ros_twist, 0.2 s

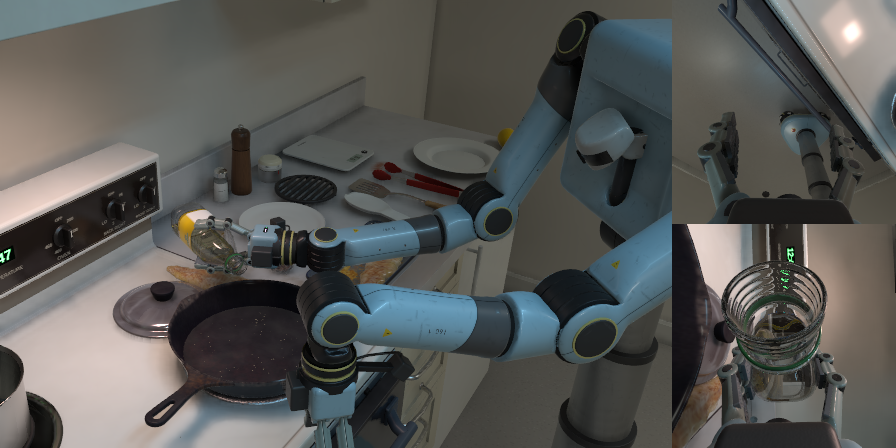R 715 -290 153, 95 -31 -1, 1 -1 100, 62. L 615 241 129, 0 0 -100, 0 -100 0, 104. Camera 804 880 824, -25 -84 -47, -97 26 5

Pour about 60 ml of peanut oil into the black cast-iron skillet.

right_twist: {linear: {x: 0.002, y: 0.000, z: 0.005}, angular: {x: -0.16, y: -0.06, z: 0.00}}
right_gripper: {position: 0.057}
left_twist: {linear: {x: 0.000, y: 0.000, z: 0.000}, angular: {x: 0.00, y: 0.00, z: 0.00}}
left_gripper: {position: 0.104}
